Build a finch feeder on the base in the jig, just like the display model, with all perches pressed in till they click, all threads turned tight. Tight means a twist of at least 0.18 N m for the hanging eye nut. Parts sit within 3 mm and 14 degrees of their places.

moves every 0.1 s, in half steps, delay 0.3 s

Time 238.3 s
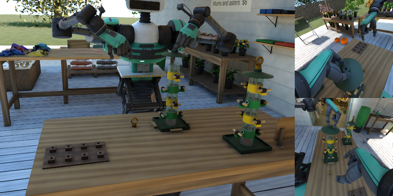C518 R472551533511590542597500475045t515506625i515588626m507543574r490540566l479539559e395525582 L534544557458590510524501597014t515476625i516440626m507455563r490458556l478459551e614541630

L500522500
L500522500
L500524500498500501500
L500524500
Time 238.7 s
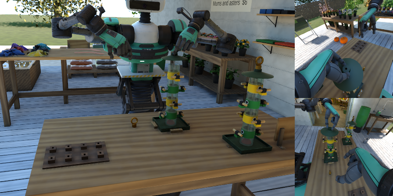C518 R472551533511590542597500475045t515506625i515588626m507543574r490540566l479539559e395525582 L534549557458590510525501597014t515476625i516440626m507455563r490458556l478459551e614543631

L500522500
L501520502e503500507
hold
L500502500
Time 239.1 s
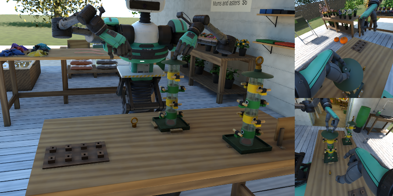C518 R472551533511590542597500475045t515506625i515588626m507543574r490540566l479539559e395525582 L534554557457590510525501597014t515476625i516440626m507455563r490458556l478459551e615545633

hold
hold
hold
hold
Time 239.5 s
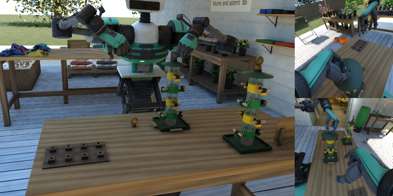C518 R472551533511590542597500475045t515506625i515588626m507543574r490540566l479539559e395525582 L534555557457590509525502597014t516476625i516440626m507455563r490458556l478459551e615544634

Lt500484496i502514495r500499499
L500500500
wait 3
R489496485500508500500 Lt500487497i502512496
R475494469500518500500 L500502500t500495499i501505499
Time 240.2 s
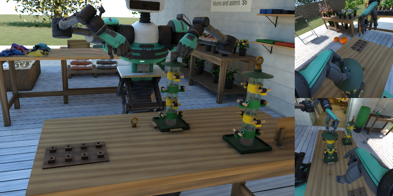C518 R472551533511590542597500475045t515506625i515588626m507543574r490540566l479539559e395525582 L534555557457590510525501597014t515476624i515440626m507455563r490457556l478459551e615544634

R458492449500534500500 Lt500501500i500499500
R446492432499548498500 L498502501t500501500
R444496422499556498500 Lt500502500i500498500
R453500423500554500500 Lt500502500
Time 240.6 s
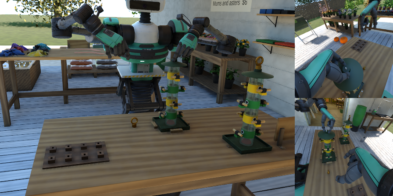C518 R469550528514590541594501467045t515506625i515588626m507543574r490540566l479539559e395525582 L534555557457590509525502597015t515477624i516439626m507455563r490457556l478459551e615544634

R469504435500542500500 L500502500t500505500i499494500m500500501r500500501l500500501
R485508452498528501500 L503498501t500509500i499486499m500502504r500501504l500500503
R496508476498514501500 L510484498i499485499m500501508l500501503
L514464496t500503500i500493499m500500506r500502506l501502505
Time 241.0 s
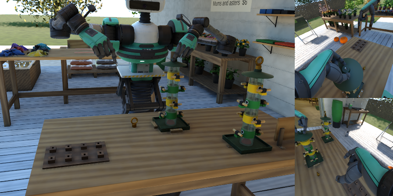C518 R458550511529590532574500432045t515506625i515588626m507543574r490540566l479539559e392526585 L534555557457590510525501597019t516480624i515436626m507455563r490457556l478459551e615545634

L505456496500498500500t499497500i501500500m500500506r500500504l500501503
L485458496500494500500t500495500m500500504r500499503l500500503
L449464494500490500500t500495500i500502500r500500502l500500502
L414470494500486500500m500500502r500500502
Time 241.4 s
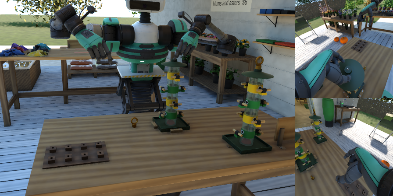C518 R458551508531590530569500428045t515506625i515588626m507543574r490540566l479539559e392526585 L536550556457590509524502597031t515486625i515424625m507456571r490459562l478460556e615543633

L388490495500482500500l501500501
L378512497500478500500r500501501l501500501e443480427
L381542498500476500500r500501501e439492431
Re501492502 L391566500501474502500l500501501e435504437
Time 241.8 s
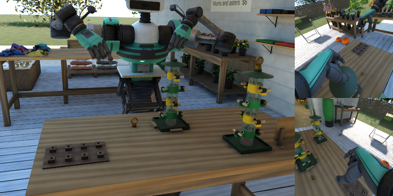C518 R458551508531590530569500428045t515506625i515588626m507543574r490540566l479539559e392526585 L521544555457590506515501599025t515481625i515426625m507456574r490459565l478460558e608539621

L408588499501474502500e442520449
R502498499 L427602497500474500500r500500501
L446616496500476500500
L460624494501476502500
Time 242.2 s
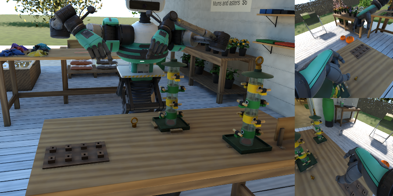C518 R458551508531590530569500428045t515506625i515588626m507543574r490540566l479539559e392525585 L498557554456590499497500600025t515481625i515426625m507456574r490460566l478461560e595539608

L475628493501478502500e468558492
L484628494500480500500e473556499
L490628493500482500500e476558504
L494628496500484500500e477562508
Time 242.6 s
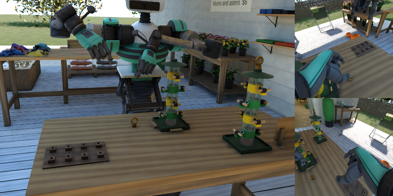C518 R458551508531590530569500428045t515506625i515588626m507543574r490540566l479539559e392525585 L489582553457590492481499598025t515481625i515426625m507456574r490460566l478461560e587550604

L498622496500486500500e481558511
L501612497500488500500e481552513
L500586500500492500500e485540511
L500560500e488526507
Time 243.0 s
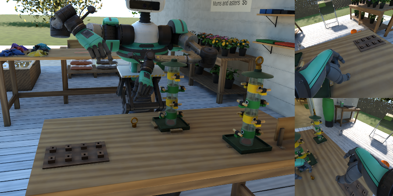C518 R458551508531590530569500428045t515506625i515588626m507543574r490540566l479539559e392525585 L487608551458590487470499595025t515481625i515426625m507456574r490460566l478461560e582562605

L500530500
L500510500500498500500
hold
hold
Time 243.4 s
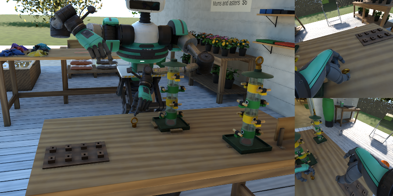C518 R458551508531590530569500428045t515506625i515588626m507543574r490540566l479539559e392525585 L487622551459590486466499594025t515481625i515426625m507456574r490460566l478461560e580568607

hold
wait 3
L505502498497488499500
L509508496497478499500
L506518499500478500500
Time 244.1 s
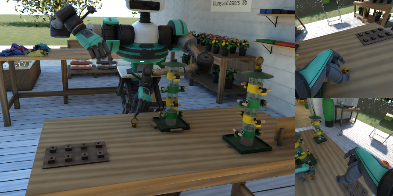C518 R458551508531590530569500428045t515506625i515588626m507543574r490540566l479539559e392525585 L487622551459590486466499594025t515481625i515426625m507456574r490460566l478461560e580568607

L504530500500486500500
L502548499e486518504
L500558500e487518506
L500552500e490518507
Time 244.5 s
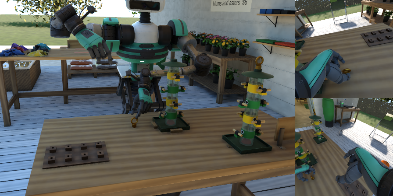C518 R458551508531590530569500428045t515506625i515588626m507543574r490540566l479539559e392525585 L489626551461590480454500589025t515481625i515426625m507456574r490460566l478461560e577572608

L500538500t500497500i500502500e492514506
L501520502t500495500i500504500
Lt500495500i500504500
Lt500495500i500504500
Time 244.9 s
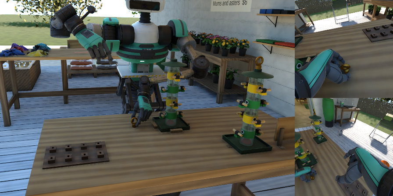C518 R458551508531590530569500428045t515506625i515588626m507543574r490540566l479539559e392525585 L489636550462590479453500588024t515480625i515426625m507456574r490460566l478461560e575575609

Lt500495500i500504500
Lt500495500i500504500
Lt500495500i500504500
Lt500495500i500504500
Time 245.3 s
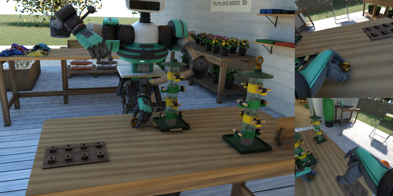C518 R458551508531590530569500428045t515506625i515588626m507543574r490540566l479539559e392525585 L489637551462590479453501588015t516474625i515431625m507456574r490460566l478461560e575576609

Lt499496500i500504500
Lt499495500i500504500
Lt500497499i500503499r500500499
Lt501493498i501507498m500500498r500500498l501499498
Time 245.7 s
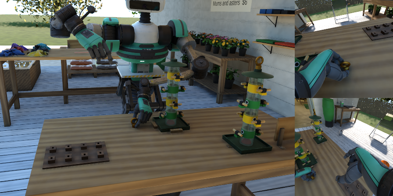C518 R458551508531590530569500428045t515506625i515588626m507543574r490540566l479539559e392525585 L489637551462590479453500588008t515469625i515435625m507456574r490460566l478461560e575576609

Lt502489496i502511496m500500497r500500497
Li502510497m500500497r500500497l501500497
L498496501t501488496i501511497m500500497r500500497l501500497
L498476501m500500497r500500497
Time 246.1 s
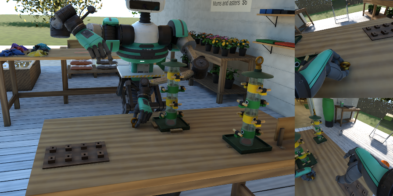C518 R458551508531590530569500428045t515506625i515588626m507543574r490540566l479539559e392525585 L489637550462590479453500588006t515467624i515436625m507456573r490460564l479460558e575576609

L500450500500502500500t501489497m500500497r500500497l500500498
L501418502500506500500m500500497r500500497l500500498e521466488
L501396506500510500500e526452484
L499380513500514500500i502511497m500500497r500499497l500499498e528446483
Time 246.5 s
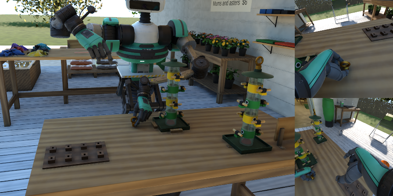C518 R458551508531590530569500428045t515506625i515588626m507543574r490540566l479539559e392525585 L489632551462590479454500589006t515467624i515436625m507456569r490460561l479461555e576574609

L497374519500518500500e528444485
L496372521500522500500m500500497l500499498e527442488
L496370521499524498500e526440491
L502370519500528500500t502489497m500499498r499499499l500499499e529440496
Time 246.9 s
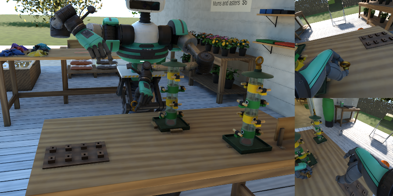C518 R458551508531590530569500428045t515506625i515588626m507543574r490540566l479539559e392525585 L488609553460590483462500592006t515467624i515436625m507456565r490459558l479460553e581564606

L509372516500530500500e534438502
L525376507502532499500e542440512
L541380495502532499500r500498499e546444521
L563390485500532500500e557454536
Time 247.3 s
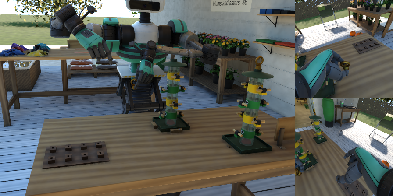C518 R458551508531590530569500428045t515506625i515588626m507543574r490540566l479539559e392525585 L489583557457590490480501598006t515467624i516436625m507455563r490458556l478459551e587552605

L579400476500532500500
L594416471500530500500
L603430470501528502500
L606446473501524502500
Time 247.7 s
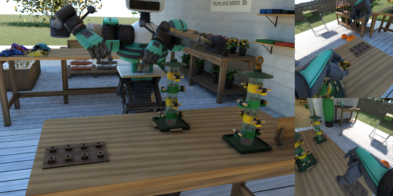C518 R458551508531590530569500428045t515506625i515588626m507543574r490540566l479539559e392525585 L500560555457590500502501600006t515467624i516436625m507455563r490457556l478458551e598541611

L600458480500522500500
L579474491499516498500
L555486500500510500500
L528496503500506500500
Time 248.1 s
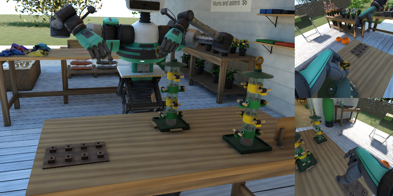C518 R458551508531590530569500428045t515506625i515588626m507543574r490540566l479539559e392525585 L521547550457590508520500598006t515467624i516436625m507455563r490457556l478458551e607540620

hold
L500500500
hold
hold
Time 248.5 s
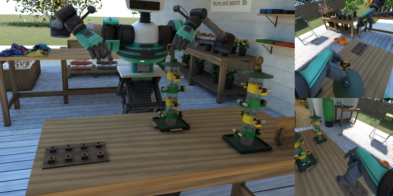C518 R458551508531590530569500428045t515506625i515588626m507543574r490540566l479539559e392525585 L529546550457590510525501597006t515467624i516436625m507455563r490457556l478458551e609541624

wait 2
L512500517
L523502532
L529504542502500499500
L527506541
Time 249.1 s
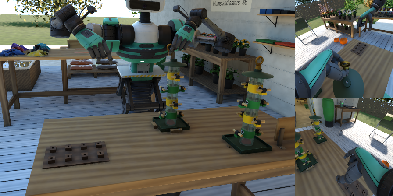C518 R458551508531590530569500428045t515506625i515588626m507543574r490540566l479539559e392525585 L529546550458590510525501597006t515467624i516436625m507455563r490457556l478458551e610541624

L518510527
L507516512
L501518502
L500518500
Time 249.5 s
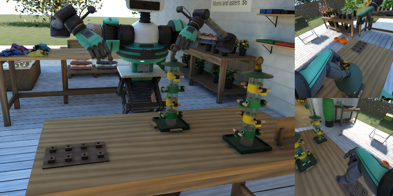C518 R458551508531590530569500428045t515506625i515588626m507543574r490540566l479539559e392525585 L535547558458590511525500597006t515467624i516436625m507455563r490457556l478458551e615542632

L500512500e502498504
hold
hold
hold
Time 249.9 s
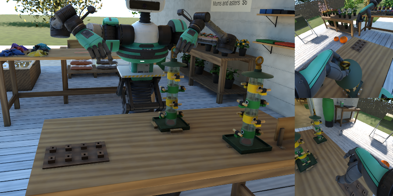C518 R458551508531590530569500428045t515506625i515588626m507543574r490540566l479539559e392525585 L535551559458590511525500597006t515467624i516437625m507455563r490457556l478458551e615543634

Lt502492498i501508498
Lt500497499i500503499
Lt500501500i500499500
Lt500501500i500499500
Lt500502500i500498500
Lt500502500i500498500
Lt500507500i500494500m500501502r500501501l500501501
Lt500507500m500501505r500501502l501502503
